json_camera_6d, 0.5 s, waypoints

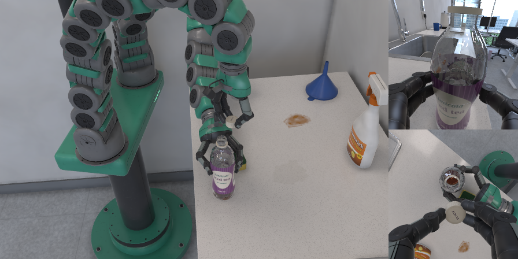R 94 -24 938, 6 74 67, -67 -47 58, 20, tips 0 -18 144, 12 19 146, -12 20 146. L 80 101 1016, 18 82 -55, -98 16 -9, 51, tips 0 38 145, 12 -29 146, -12 -30 146. Camera 861, -6 -74 -66
{"right": {"position": [0.094, -0.024, 0.938], "rotation": [-0.743, 0.479, -0.468, -0.667, -0.467, 0.581], "gripper": 0.020, "thumb": [0.000, -0.018, 0.144], "index": [0.012, 0.019, 0.146], "middle": [-0.012, 0.020, 0.146]}, "left": {"position": [0.080, 0.101, 1.016], "rotation": [-0.013, -0.552, -0.834, -0.984, 0.157, -0.089], "gripper": 0.051, "thumb": [0.000, 0.038, 0.145], "index": [0.012, -0.029, 0.146], "middle": [-0.012, -0.030, 0.146]}}

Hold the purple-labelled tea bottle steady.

{"right": {"position": [0.069, 0.011, 0.932], "rotation": [-0.743, 0.480, -0.467, -0.666, -0.468, 0.581], "gripper": 0.006, "thumb": [0.000, 0.011, 0.129], "index": [0.012, -0.007, 0.135], "middle": [-0.012, -0.007, 0.134]}, "left": {"position": [0.079, 0.101, 1.016], "rotation": [-0.013, -0.552, -0.834, -0.984, 0.157, -0.089], "gripper": 0.036, "thumb": [0.000, 0.004, 0.134], "index": [0.012, -0.001, 0.136], "middle": [-0.012, -0.001, 0.137]}}
